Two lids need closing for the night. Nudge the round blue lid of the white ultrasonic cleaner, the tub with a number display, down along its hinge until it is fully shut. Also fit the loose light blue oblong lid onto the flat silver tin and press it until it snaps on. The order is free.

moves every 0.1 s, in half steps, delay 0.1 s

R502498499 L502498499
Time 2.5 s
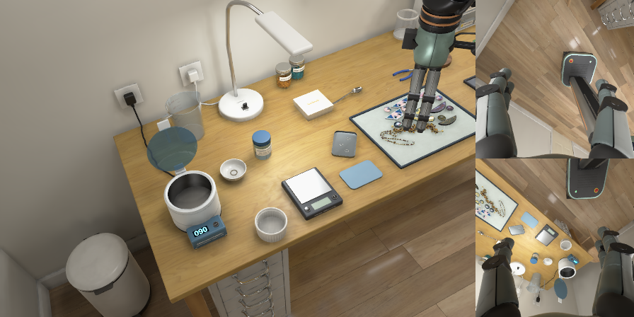C547 R570623396500600500465500406126t500425646i512574647m488574647e636601418 L494652238500600500535500594126t500575645i512426647m488426647e537579173

hold
R494496501499498505500
R482494506497496511500
R470490513495494515500
R459486517493494520500
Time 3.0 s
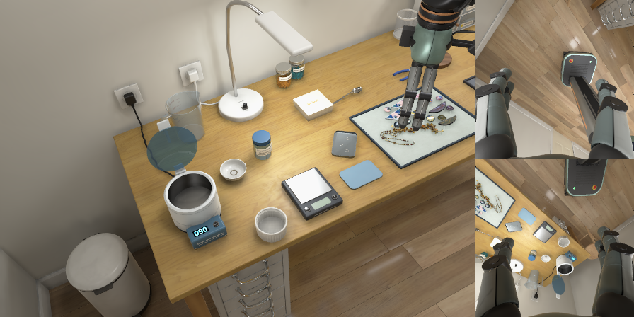C547 R567622397495600499467497406126t500425646i512574647m488574647e635603420 L494652238500600500535500594126t500575645i512426647m488426647e537578173

R448480521493492527500
R437476527491490533500
R426470536490488538500
R419466543490488543500
R413462549491490544500e461540516
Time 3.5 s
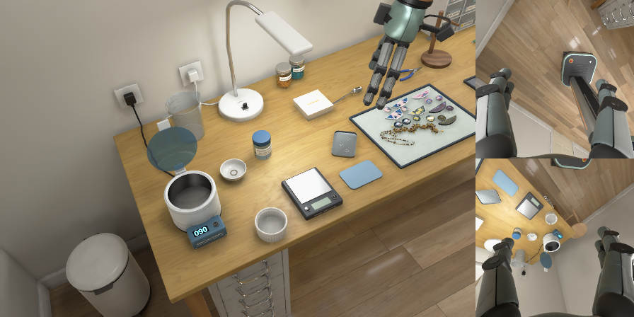C547 R549616405467594488479481404126t500425646i512574647m488574647e628611424 L494652238500600500535500594126t500575645i512426647m488426647e537579173

R406458557493490548500e455542515
R406458564494492550500e445550516
R402460571495494551500e435552512
R399466580496498549500e431554508
R397474586499500547500
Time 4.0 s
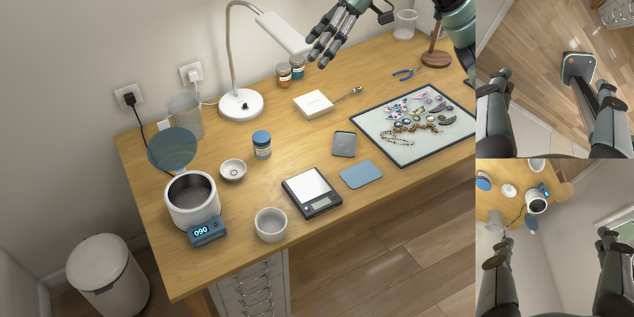C547 R522605423432570479499469405126t500425646i512574647m488574647e614624429 L495652238500600500535500594126t500575645i512426647m488426647e538579173

R397486586502504543500
R397498586503506540500
R397510581504508535500
R394526576505510529500
R393540567507512524500
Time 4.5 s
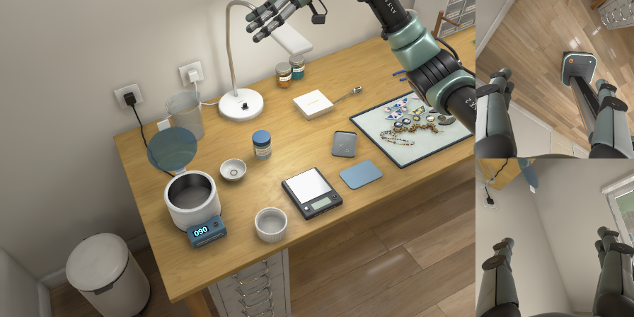C547 R493604447411542482507471404126t500425646i512574647m488574647e592638428 L495652239500600500535500594126t500575645i512426647m488426647e538579173

R399552552508512518500
R399560538511510515500
R405564523512508509500
R406570513512508505500
R412570500513506502500
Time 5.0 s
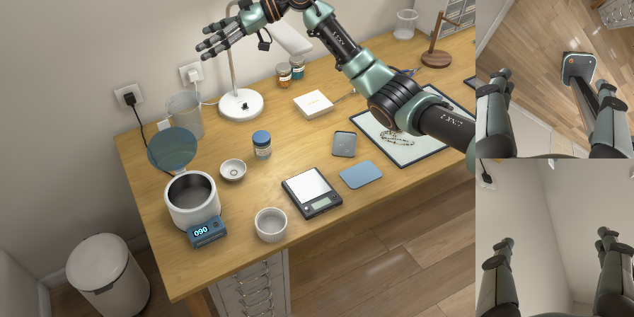C547 R465621459405531491503480402126t500425646i512574647m488574647e571646420 L494652239500600500535500594126t500575645i512426647m488426647e538579173

R422566490512504500500
R433560484512502497500
R441554479512502497500
R453544479511500498500
R463538480508500498500
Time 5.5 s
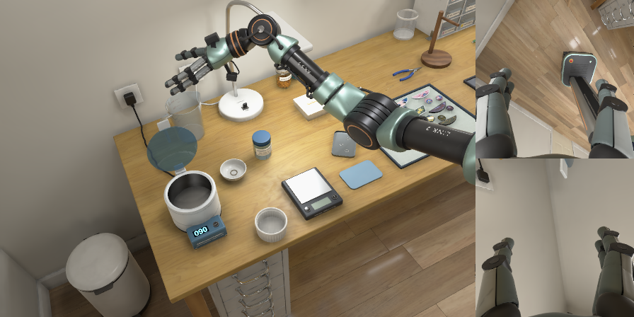C547 R445638455406533496501491400126t500425646i512574647m488574647e557650411 L494652238500600500535500594126t500575645i512426647m488426647e538579173

R474524483506500499500
R484516488503500498500
R494506494
R501500497
hold
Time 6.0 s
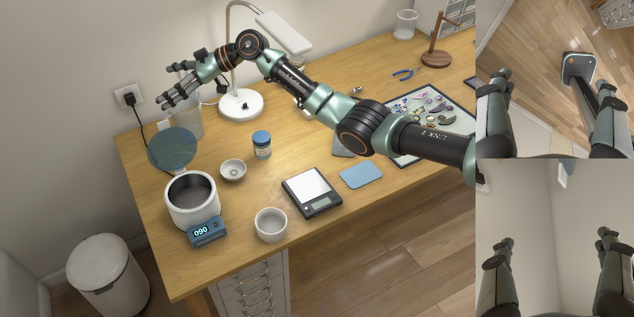C547 R439644453406534497501495400126t500425646i512574647m488574647e552650407 L494652238500600500535500594126t500575645i512426647m488426647e538579173

hold
hold
hold
R504496500
R506496499
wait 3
R502510499t500508500i500492500m500492500
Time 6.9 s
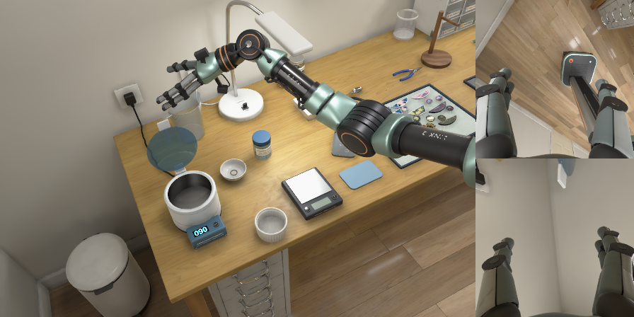C547 R439644452406534497501495400126t500425646i512574647m488574647e552651407 L494652238500600500535500594126t500575645i512426647m488426647e538579173

R502524499t500512500i500488500m500488500
R503532498t500511500i500489500m500489500
R503534498t500509499i500490499m500490499
R502532499t500507500i500489500m500489500
R502530499t500506500i500489500m500489500
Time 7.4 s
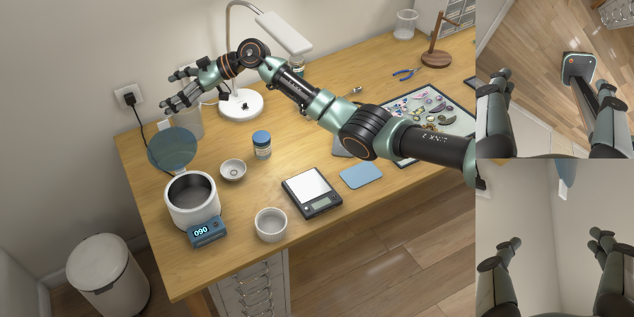C547 R439650452406534497501495400105t500438646i512560647m488560647e554654406 L494652238500600500535500594126t500575645i512426647m488426647e538579173

R502532499t500506500i500488500m500488500
R502534499t500507500i500489500m500489500
R500530496t500507500i500489500m500489500
R497530495t500508500i500488500m500488500
R495530491t500509500i500488500m500488500
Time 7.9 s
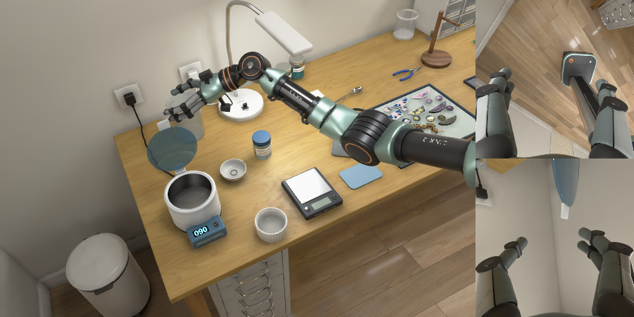C547 R439659452406534497501495400080t500447646i512545647m488544647e555657405 L494652238500600500535500594126t500575645i512426647m488426647e538579173

R492530491t500509500i500488500m500488500
R489526490t500509500i500489500m500489500
R488526488t500510500i500494500m500494500
R486522487t500512500i500496500m500496500
R485522486t500512500
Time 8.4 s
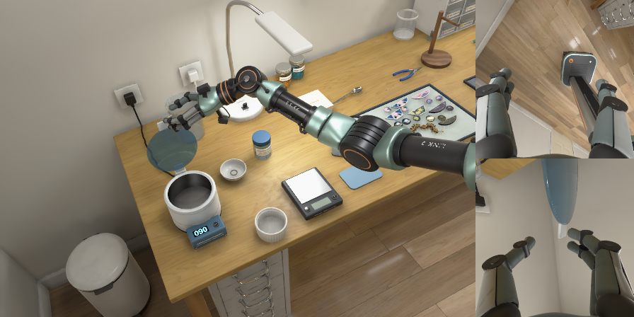C547 R436668450406534497501495400048t500462646i512527647m488527647e553658402 L494652238500600500535500594126t500575645i512426647m488426647e538579173

R485522483503500501500t500507498i500493498m500493498
R487520482504498500500t500503500i500499500m500499500
R494514482512496500500t500502500
R502504480519494501500
R509500476526490501500
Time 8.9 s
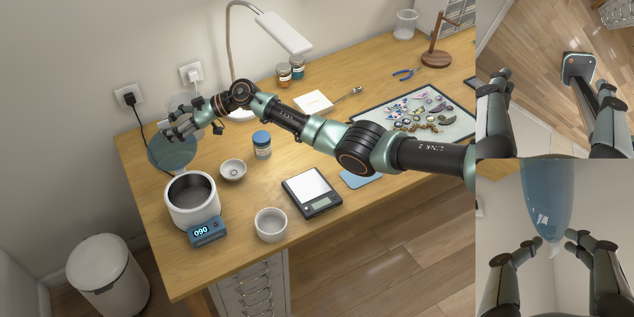C547 R432674446406534497503499400034t500473645i512524646m488524646e551659399 L494652238500600500535500594126t500575645i512426647m488426647e538579173

R513496471531488501500i500501500m500501500
R518498464534488499500
R520500458535488500500
R522502455535486500500
R524504454535486500500
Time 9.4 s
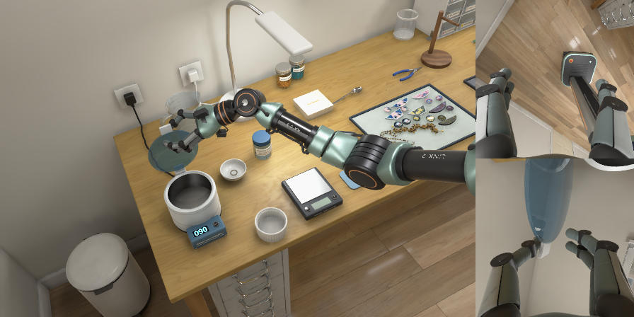C547 R435674437406535498513528405034t500474646i512525647m488525647e556669397 L494652238500600500535500594126t500575645i512426647m488426647e538579173

R525506451535486500500
R524506449534486499500
R524508449536486498500
R524512446536484498500
R525520444534484499500
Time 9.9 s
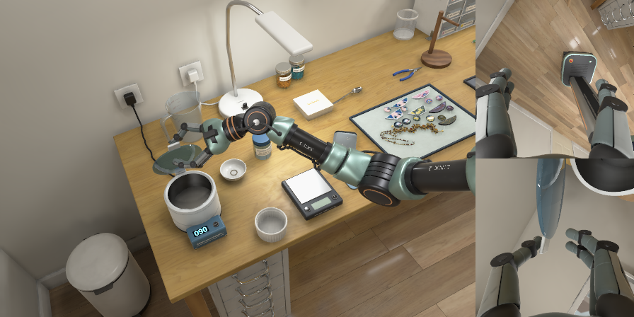C547 R441677424407537498525558422034t500474646i512525647m488525647e563679391 L494652238500600500535500594126t500575645i512426647m488426647e538579173

R523524445535486500500
R519528449532486500500
R518532455530486499500
R513534462528488500500
R511536468528488500500
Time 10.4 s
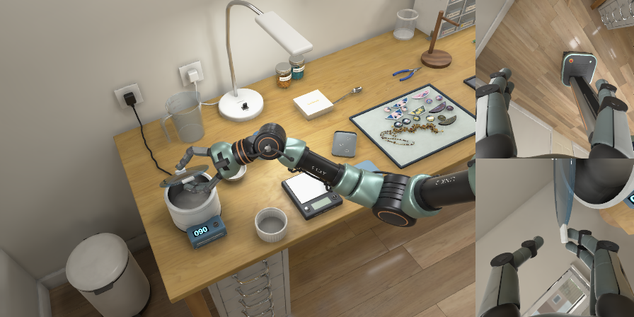C547 R447684410408539497535578448034t500474646i512525647m488525647e570687383 L494652238500600500535500594126t500575645i512426647m488426647e538579173

R512540472527488498500
R510540478525488499500
R506538483523490500500
R506534487521490500500
R506530490518492499500
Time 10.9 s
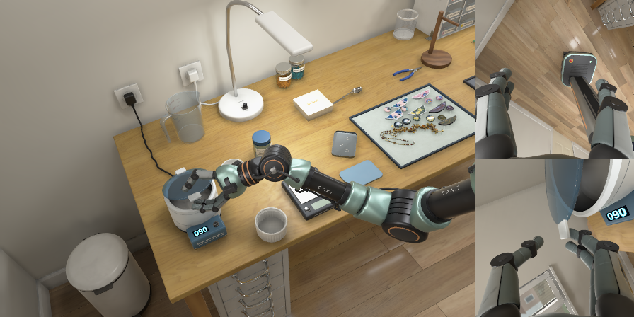C547 R449695402409541498540588473034t500474646i512525647m488525647e574692376 L494652238500600500535500594126t500575645i512426647m488426647e538579173

R504528491516492500500
R503524494513494499500
R502518496512496500500
R503512498509496499500
R503510498507496500500
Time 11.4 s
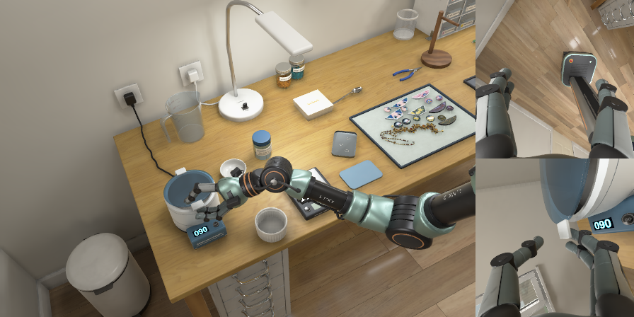C547 R449703400409542498542590489034t500474646i512525647m488525647e575694373 L494652238500600500535500594126t500575645i512426647m488426647e538579173

R503510498507496500500
R502510499
R502506499504498500500
R502504499504498500500
R502502499503498501500
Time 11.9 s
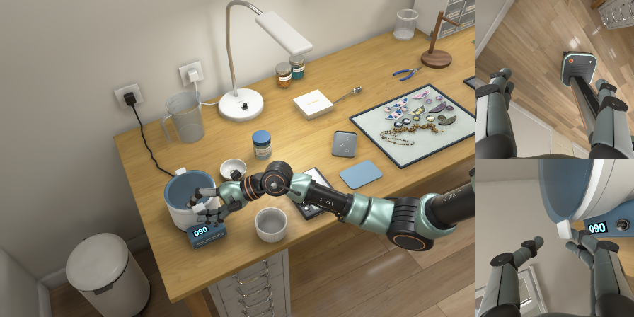C547 R449706400409542497542590494034t500474646i512525647m488525647e575694372 L494652238500600500535500594126t500575645i512426647m488426647e538579173

R503502501503498501500
R503504501
R503504501503500501500
R502502499503498501500
R502502499504498500500
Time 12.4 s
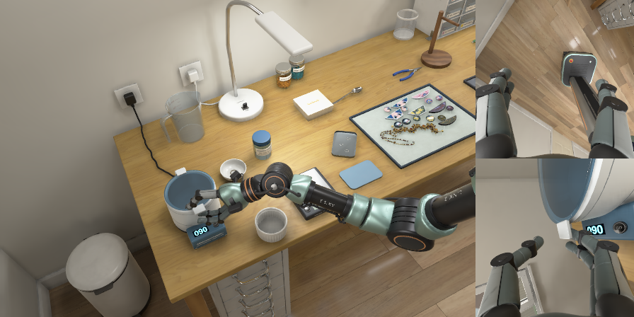C547 R449707400409542497542591498034t500474646i512525647m488525647e576694372 L494652238500600500535500594126t500575645i512426647m488426647e538579173

R502502499
R502504499503500501500
R503504501503498501500
R503504501
R503502501503498501500
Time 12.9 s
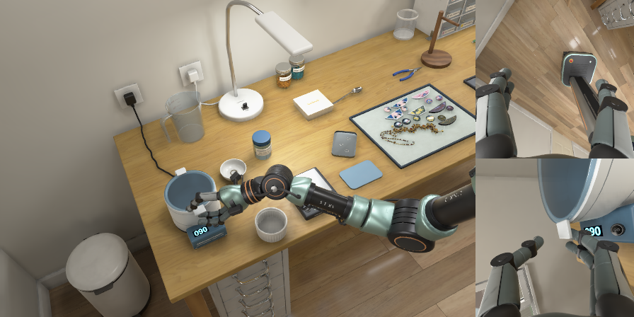C547 R449709400409542497542591502034t500474646i512525647m488525647e576694372 L494652238500600500535500594126t500575645i512426647m488426647e538579173

R502502499
R502502499503500501500
R502502499503500498500
R502500499502498499500
hold
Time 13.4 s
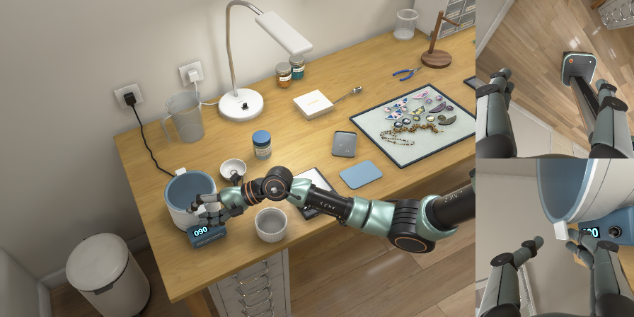C547 R449710399410543498542590504034t500474646i512525647m488525647e576694371 L494652238500600500535500594126t500575645i512426647m488426647e538579173

hold
hold
hold
R516498495t500496500i500504500m500504500
R531498489t500488500i500512500m500512500
R544496481t500480500i500520500m500520500
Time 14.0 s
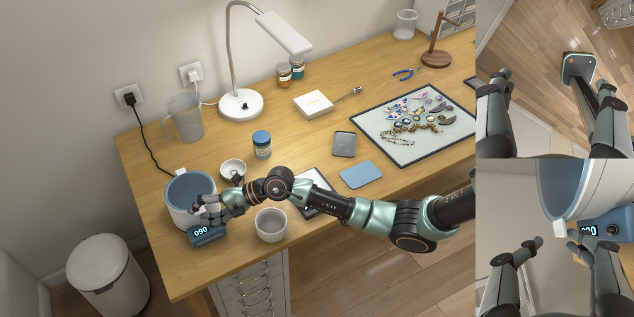C547 R451710399410542497542590505038t500472646i512527647m488527647e577695371 L494652238500600500535500594126t500575645i512426647m488426647e538579173

R551492477t500475500i500525500m500525500
R550486478
R544478481m500511499
R533478485
R522482490
